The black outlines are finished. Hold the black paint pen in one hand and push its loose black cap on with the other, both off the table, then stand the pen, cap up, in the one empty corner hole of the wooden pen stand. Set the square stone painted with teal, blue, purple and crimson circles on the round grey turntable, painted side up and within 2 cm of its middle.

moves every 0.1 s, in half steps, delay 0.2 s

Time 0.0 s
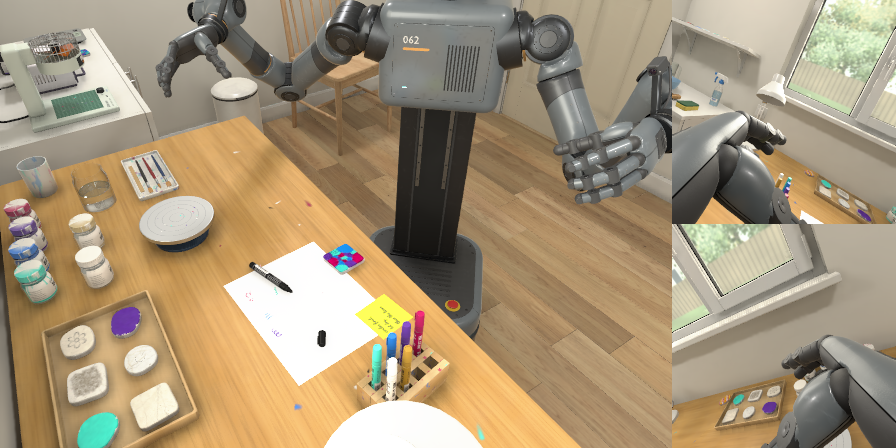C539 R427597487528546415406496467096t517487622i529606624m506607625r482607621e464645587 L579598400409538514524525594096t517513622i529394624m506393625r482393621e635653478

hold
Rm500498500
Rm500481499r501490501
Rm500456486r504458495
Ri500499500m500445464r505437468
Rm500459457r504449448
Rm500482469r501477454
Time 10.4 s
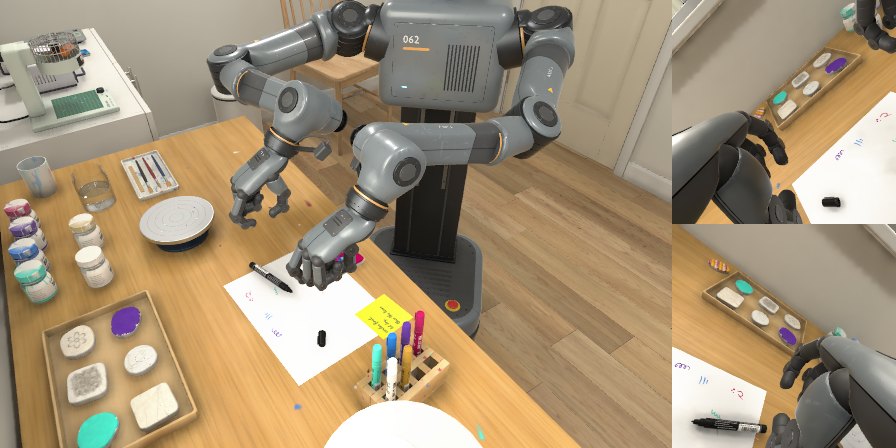C539 R460642426500600500409500459015t518525608i526568609m506544575r487540567e439606516 L490642387497600494589506546015t517476608i526432609m506456575r487460567e584613451

L500500500
R500508500e500508500 L500508500e500508500
R500522500e500522500 L500522500e500522500
R500536500e500536500 L500536500e500536500
R502548499e500544500 L500548500e500544500
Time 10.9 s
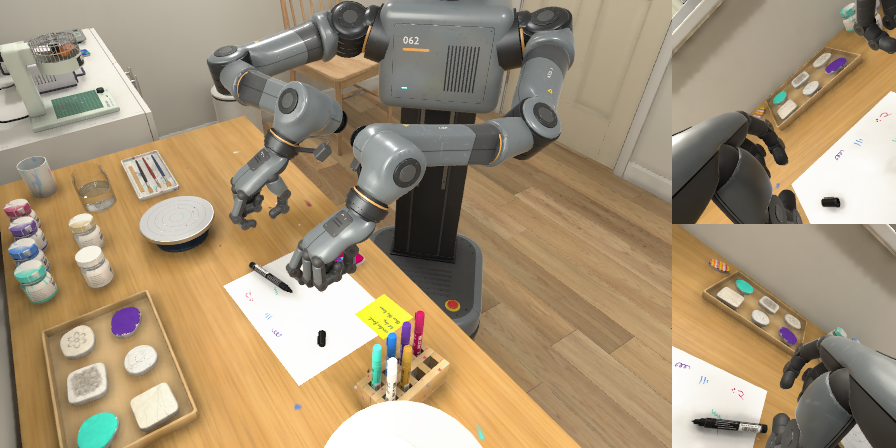C539 R460644426500600500409500459015t518525608i526568609m506544575r487540567e439608516 L490644387497600494589506546015t517476608i526432609m506456575r487460567e584615451

R502550499e500546500 L500550500e501546502
R500544500e500544500 L500544500e500544500
R498542501e498542501 L500542500e500544500
R500542500e498544501 L500542500e500544500
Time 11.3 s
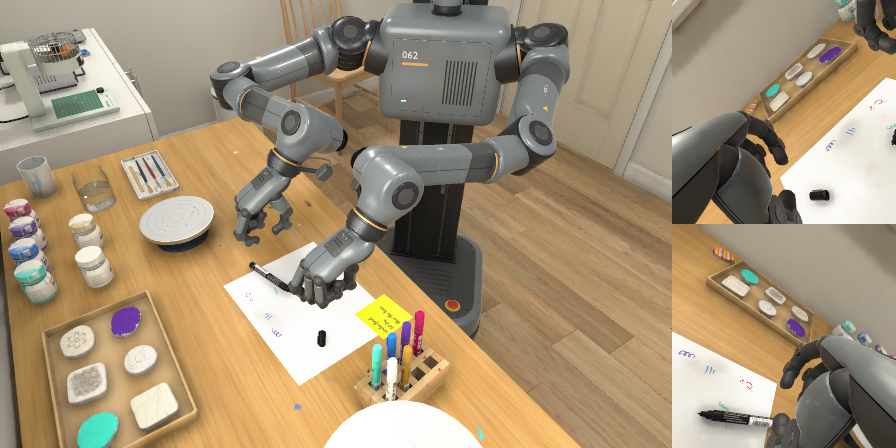C539 R460653426500600500409500459015t518525608i526568609m506544575r487540567e439615516 L490653387497600494589506546015t517476608i526432609m506456575r487460567e584622452

R500544500e500546500 L500544500e500546500
R500546500e500546500 L500546500e500546500
R500544500e500546500 L501544502e500546500
R500536500e500542500 L501536502e500540500
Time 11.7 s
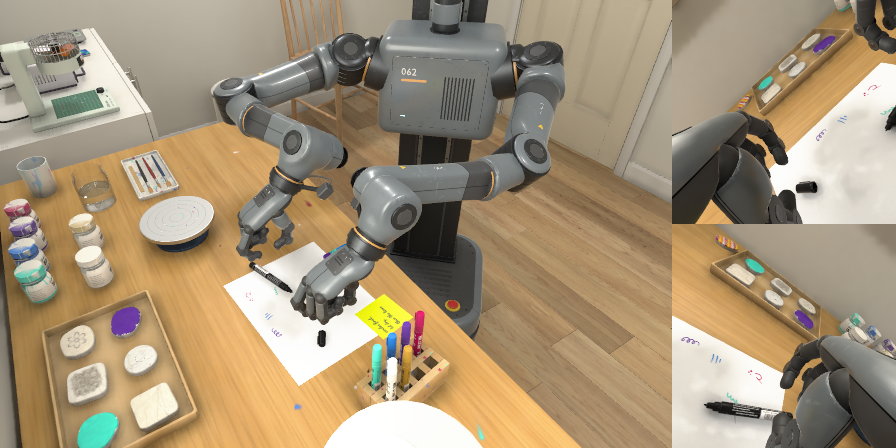C539 R460662426500600500409500459015t518525608i526568609m506544575r487540567e439624516 L490663387497600494588506546015t517476608i526432609m506456575r487460567e584632452

R501522502e500530500 L500522500e499528498
hold
hold
hold
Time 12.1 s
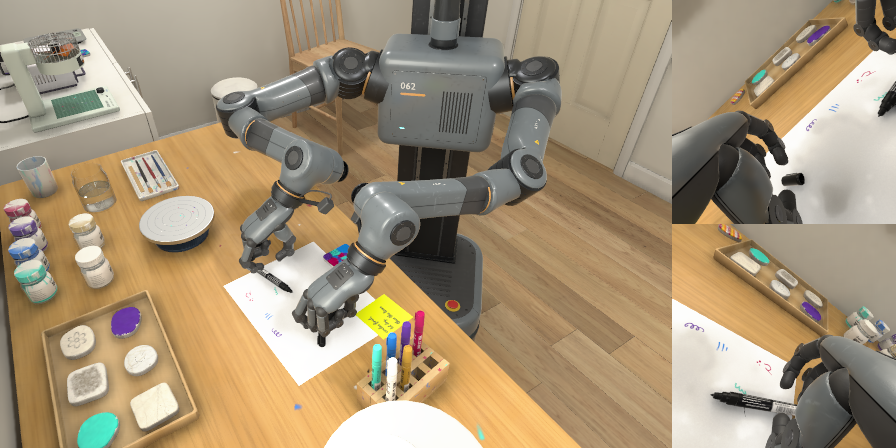C539 R460669426500600500409500459015t518525608i526568609m506544575r487540567e439633516 L489670387497600494589506546015t517476608i526432609m506456575r487460567e584640451

hold
hold
R500502500 L500502500
R497504502 L499504498500502500500
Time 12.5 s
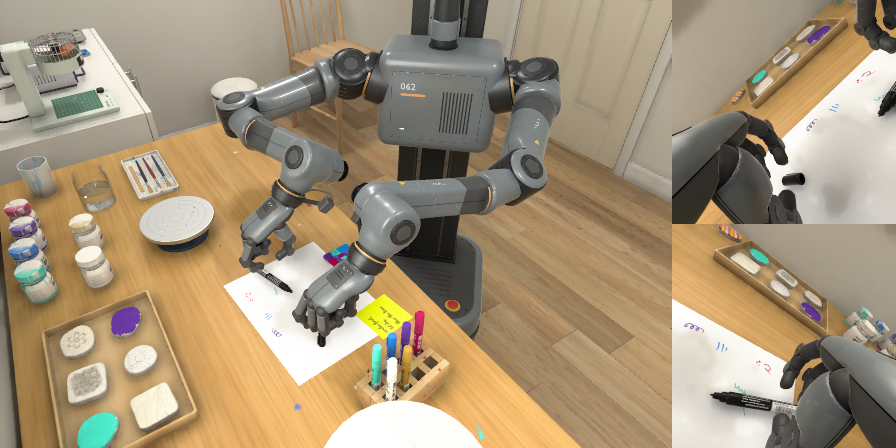C539 R460669426500600500409500459015t518525608i526568609m506544575r487540567e439633516 L490669387497600494589506546015t517476608i526432609m506456575r487460567e584640451

R492506503 L497506495
R490506504 L496506493500502500500
R490506504 L496506493500502500500
R493504504 L496506493500502500500
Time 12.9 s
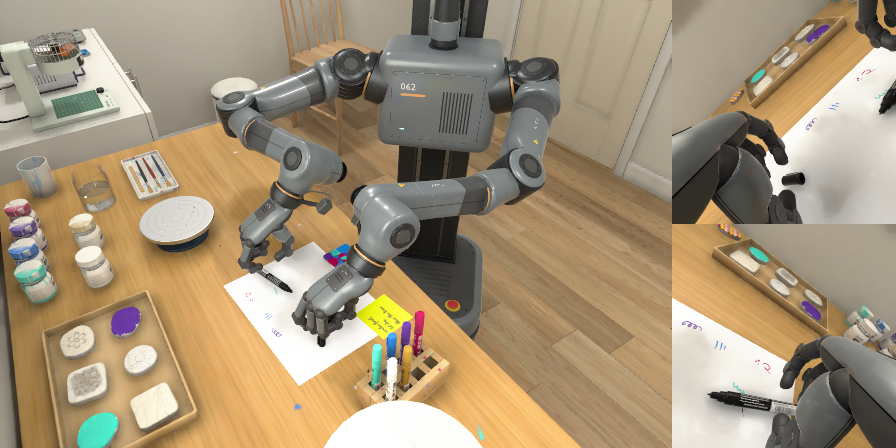C539 R459670427500600500409500459015t518525608i526568609m506544575r487540567e439633517 L489670386497600494589506545015t517476608i526432609m506456575r487460567e583640452

R493504504 L496506493500502500500
R490506504 L496506493500502500500
R490506504 L496506493500502500500
R492506505 L496506493500504500500
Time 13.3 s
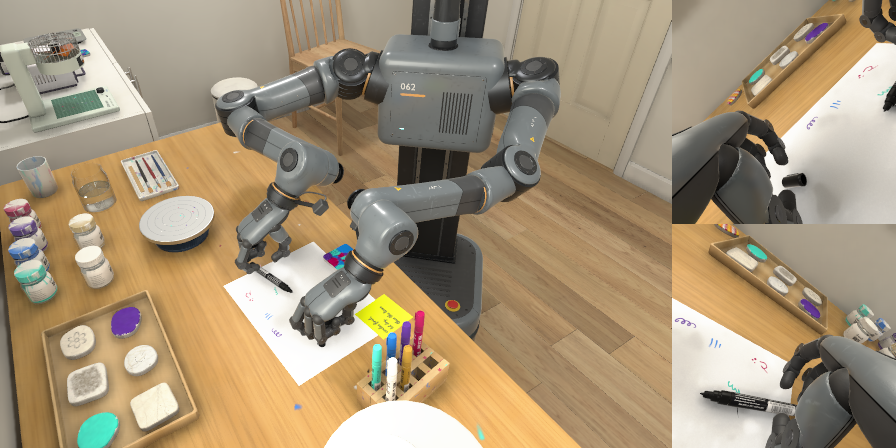C539 R457671428500600500409500459015t518525608i526568609m506544575r487540567e438633519 L488672385497600494590505544015t517476608i526432609m506456575r487460567e580638452

R493506504 L497506492
R490506504 L498504494
R490506504 L497506495500502500500
R492506505 L494506494
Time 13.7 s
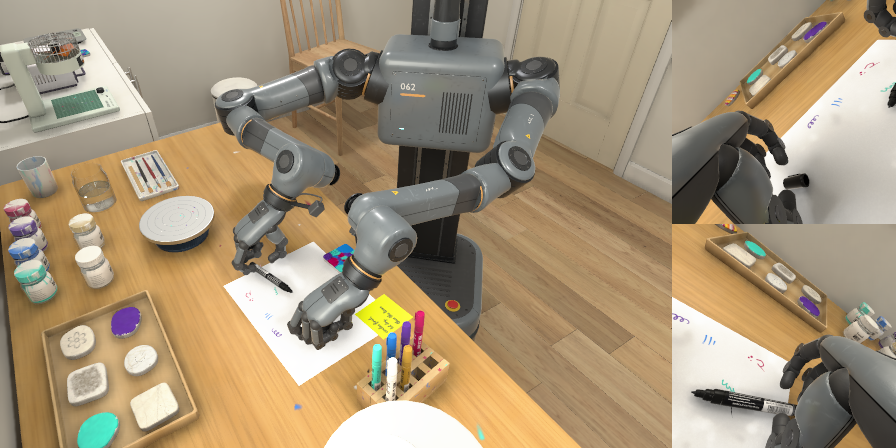C539 R455672428500600500409500459015t518525608i526568609m506544575r487540567e438633520 L487673383497600494590505542015t517476608i526432609m506456575r487460567e578636453

R493506504 L496506493500502500500
R492506503 L496506493498502501500
R492506503 L497508495500504500500
R493506504 L497508495
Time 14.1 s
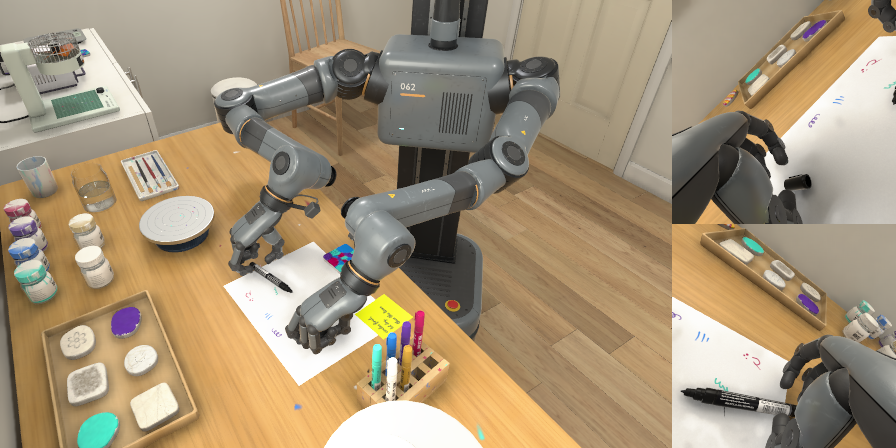C539 R453674429500600500409500459015t518525608i526568609m506544575r487540567e437633522 L486674382496600494591506541015t517476608i526432609m506456575r487460567e575634454

R493508504 L498508497
R495510503 L499510498
R497510502 L500510496
R497510502 L498508497
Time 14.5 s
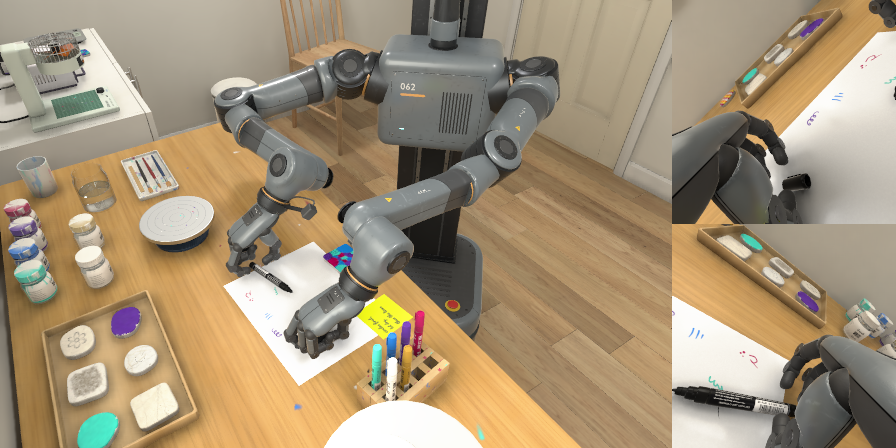C539 R452675430500600500409500459015t518525608i526568609m506544575r487540567e437633523 L486676381496600495592505539015t517476608i526432609m506456575r487460567e572632456

R497510502 L497508499
R498510501 L500510500
R500500500 L500500500
hold
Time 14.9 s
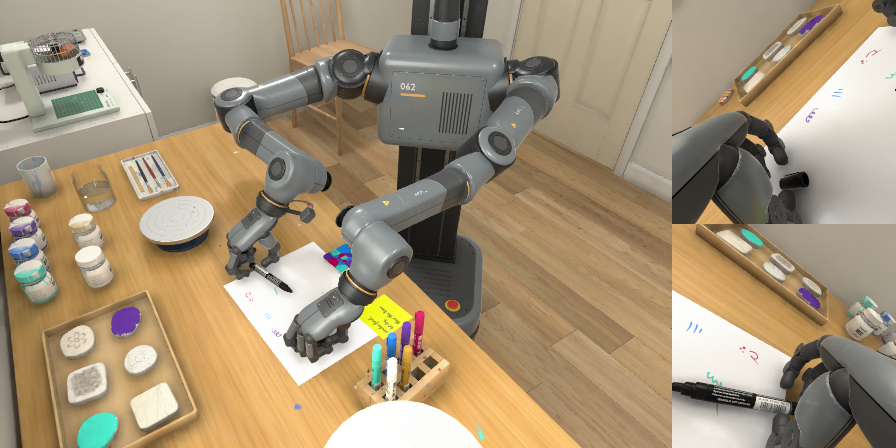C539 R451677431500600500409500459015t518525608i526568609m506544575r487540567e436634524 L485678381496600494592506539015t517476607i526432609m506456575r487460567e569630457

L500500500
hold
hold
hold
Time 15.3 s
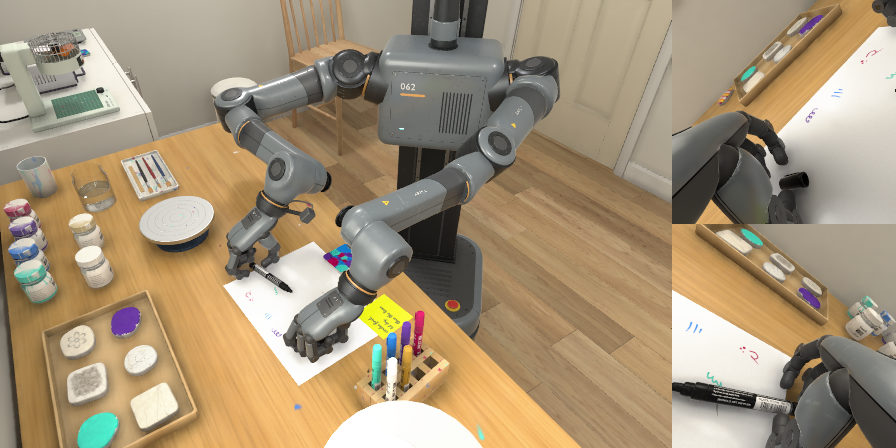C539 R451677430500600500409500459015t518525608i526568609m506544575r487540567e436634524 L485678381496600495592505539015t517476608i526432609m506456575r487460567e569630457

hold
R500502500
R500506500500502500500 L502500499
R500510500
R500510500
R503512501
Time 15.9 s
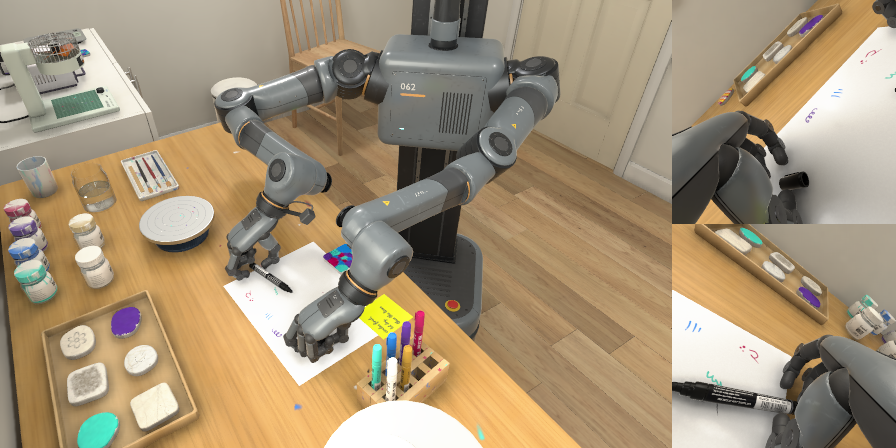C539 R451678430500600500408500460015t518525608i526568609m506544575r487540567e436634524 L486678381496600495592505539015t518476608i526432609m506456575r487460567e569631457

R500500500
hold
hold
hold
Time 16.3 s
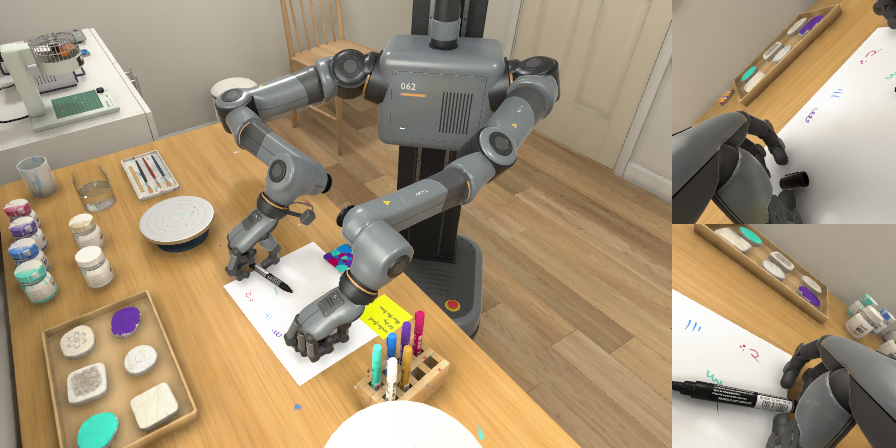C539 R451678430500600500408500460015t517525607i526568609m506544575r487540567e437635524 L486678381496600494592505539015t518476608i526432609m506456575r487460567e569631457

hold
hold
R504500502t500505500i500495500 L502498503500502500500t500495500i500505500
R507498503 L503498505
R506498501500498500500i500495500 L505500504500502500500i500505500
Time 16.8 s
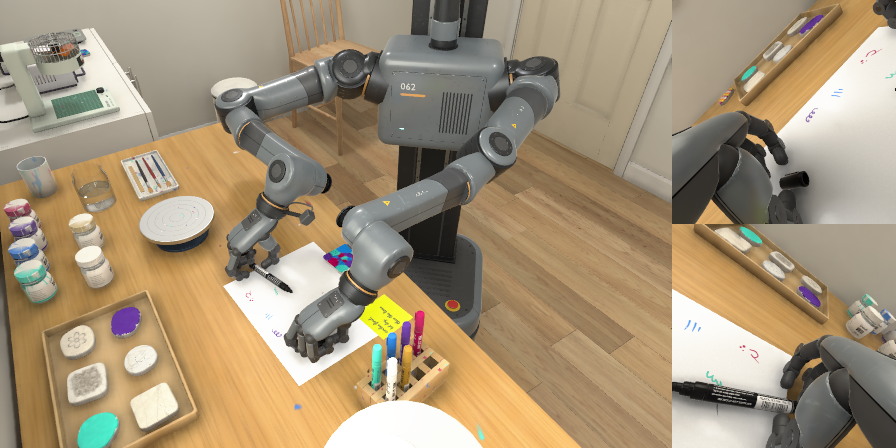C539 R451678430500600500408500460015t517525607i526568609m506544575r487540567e437635524 L486677381496600494592505539015t518476608i526432609m506456575r487460567e569631457

R503500501i500495500 L501500502t500498500i500505500
Rt500501500i500495500 L500502500i500505500
R498500501t500501500i500495500 L498502501t500498500i500505500
Rt500502500i500495500 Lt500497500i500505500
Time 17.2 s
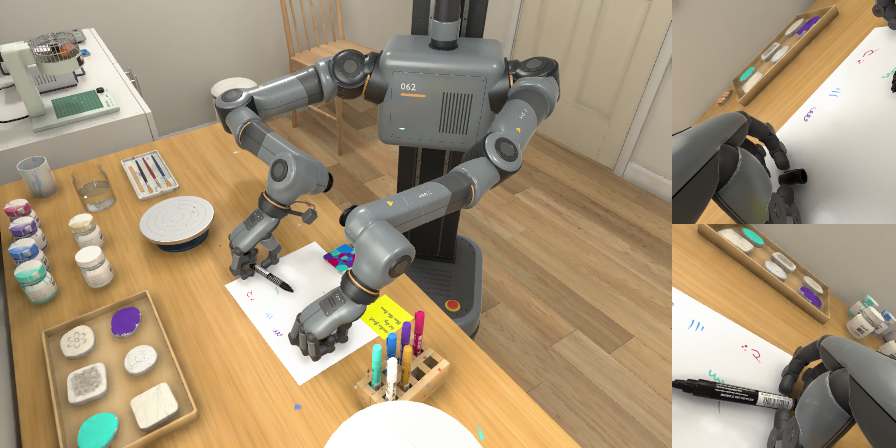C539 R452678431500600500409500459006t517530608i525560609m506544575r487540567e436635524 L486678381497600494592505538006t518470608i525440609m506456575r487460567e572633456

Rt500503500i500495500 Lt500501500i500501500
Rt500502499i500497498 Lt500495498i499506497m500500498r500500499
Rt501509496i499491495m500500497r500500497 L500504500t501488495i499512493m500500497r500500497
Rt502515493i499486491 Lt502484493i499515491
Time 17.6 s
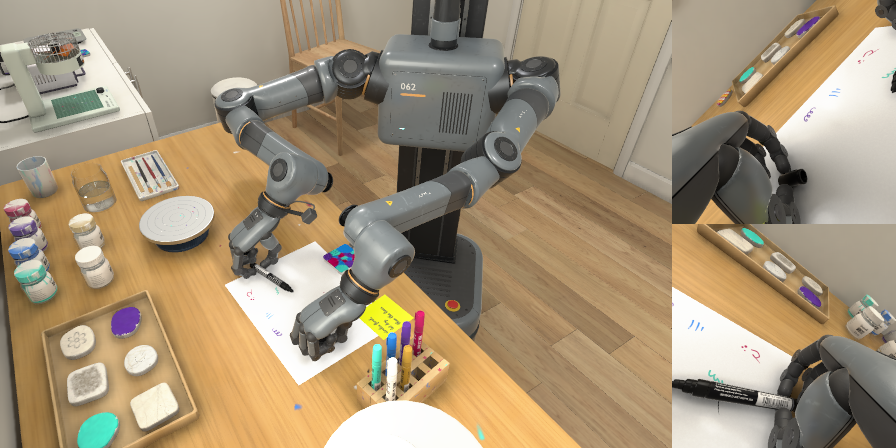C539 R452678431500600500409500459003t517531608i525557610m506544575r487540567e436635524 L486678381497600495592505538005t517470608i525442610m506456575r487460567e572633456

Rt502516493m500500497r500500497 Lm500500497r500500497
Ri499487492m500500497r500500497 Lt503487495m500500497r500500497
Rm500500497r500500497 Lt503488495i499513491m500500497r500500497
Rm500500497r500500497 Lt504487495i499514491m500500497r500500497
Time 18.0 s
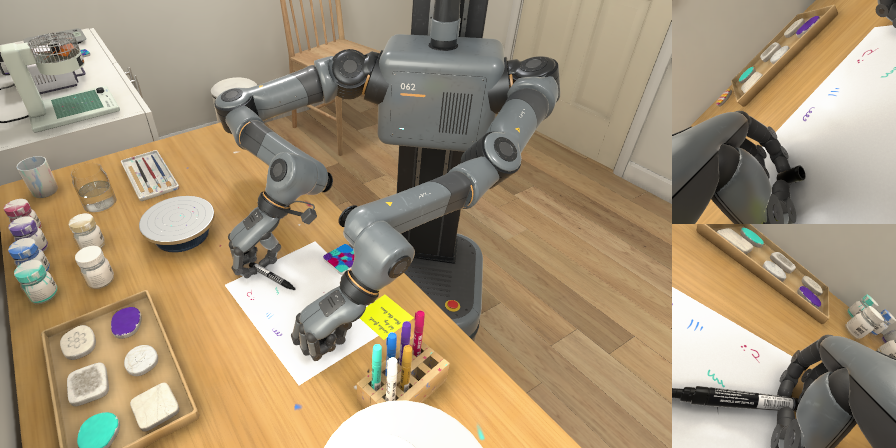C539 R452678431500600500409500459000t516533607i525555608m506544572r487540564e436635524 L486678381497600495592505538000t516465606i525446608m506456571r487460563e572633456

Rm500500497r500500497 L500500500
Lm500500497r500499497
Rm500500497r500501497
Rm500500497r500498501 Lm500500497r500499498
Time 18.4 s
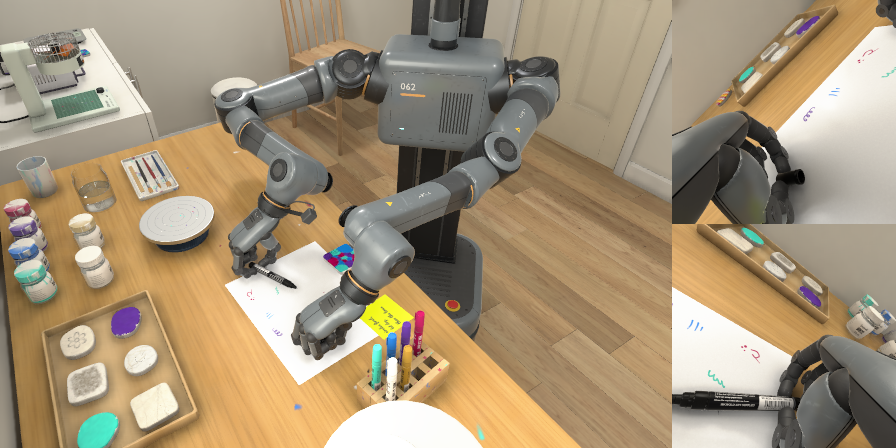C539 R452678431500600500409500459000t515533607i525555608m506544568r487540560e436635524 L486678381497600495592505538000t514465606i525445609m506456568r487460560e572633456

Rr500500505
Rr500500505 Lm500499498r500499499
Rr500500505
Rr500500505
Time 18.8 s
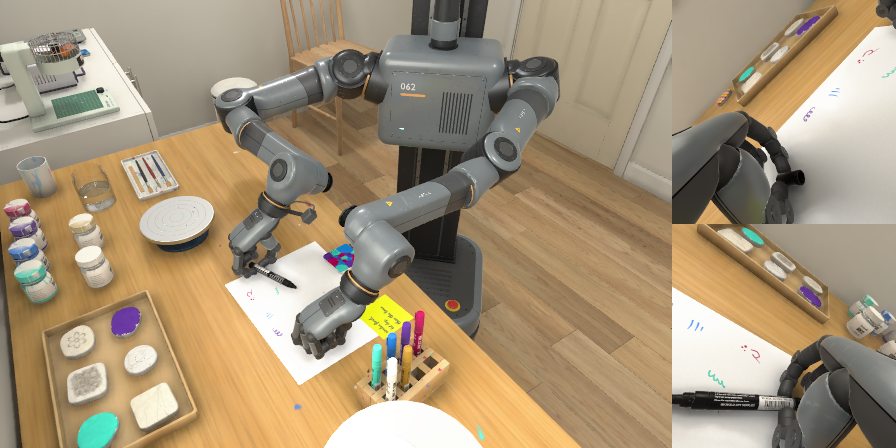C539 R452678431500600500409500459000t515533607i525555608m506544565r487540562e436635524 L486678381497600495592505538000t514465606i525445609m506456565r487458558e572633456

Rr500501506
Rr500501506
Rr500501506
hold
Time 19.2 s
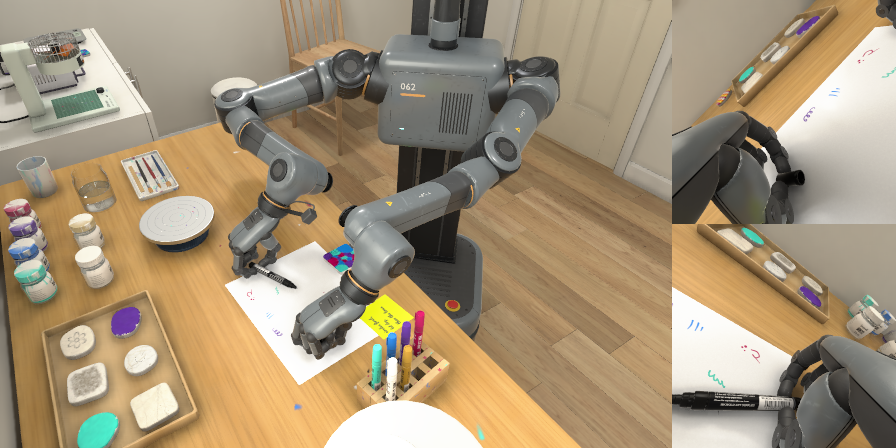C539 R452678431500600500409500459000t515533607i525555608m506544565r487540568e436635524 L486678381497600495592505538000t514465606i525445609m506455564r487458557e572633456

hold
Li499512493m500501503r500499499
Lm500500505
Lm500500505
Lm500499506
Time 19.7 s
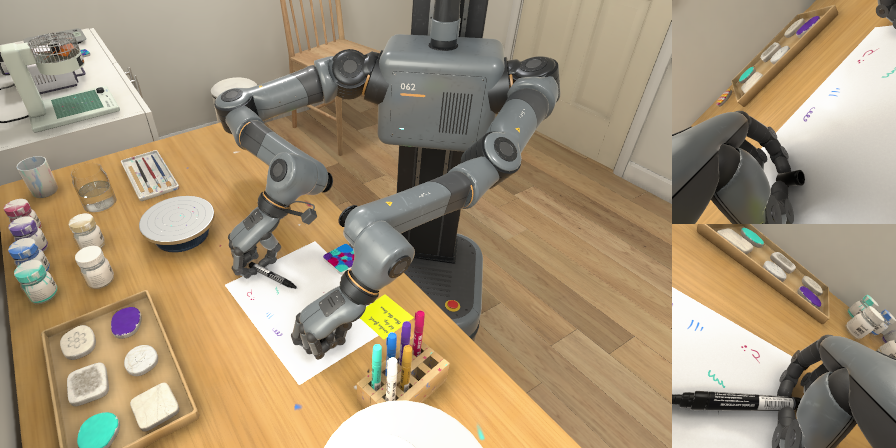C539 R452678431500600500409500459000t515533607i525555608m506544565r487541573e436635524 L486678381497600495592505538000t514465606i525445609m506455565r486457557e572633456

Lm500499506
Lm500499506
Li499510494m500499505
Lm500500504
